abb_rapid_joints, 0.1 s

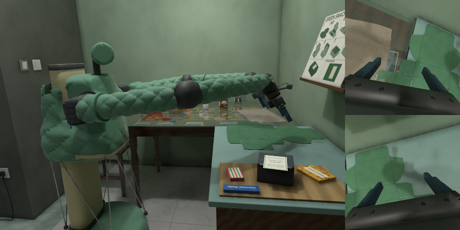R joints 99 12 -97 62 76 -70 53, 1070 43 144, 50 0 -87, 1 -100 0, 110. L joints 96 47 -93 74 86 -66 33, 1031 405 124, 45 -10 -89, 6 -99 14, 110. Torso joints 461. Base. Camera 754 -1243 463, -21 95 -23, 98 20 -6
T_ROB_R: MoveAbsJ [98.9,11.7,-96.5,61.7,75.8,-70.4,53.4], vmax, fine, tool0;
T_ROB_R: g_MoveTo 110.0;
T_ROB_L: MoveAbsJ [96.3,47.1,-92.6,74.0,85.6,-66.0,33.4], vmax, fine, tool0;
T_ROB_L: g_MoveTo 110.0;
Set_torso [461.4];
Set_base [0.0,0.0,0.0];

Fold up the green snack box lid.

T_ROB_R: MoveAbsJ [98.9,11.7,-96.5,61.6,75.8,-70.5,53.3], vmax, fine, tool0;
T_ROB_L: MoveAbsJ [99.6,44.0,-97.7,72.5,85.0,-64.4,33.5], vmax, fine, tool0;
Set_torso [460.2];
Set_base [-0.1,0.1,0.0];
